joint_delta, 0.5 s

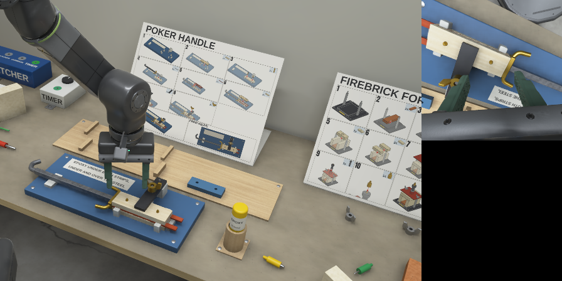R joints 50 37 104 0 39 136, 272 -357 88, 0 0 -100, 12 99 0, 64. Torso joints 472. Base. Camera -494 -298 772, 77 -24 -59, -23 -97 10

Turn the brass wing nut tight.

R520525448499528308499 B500500500
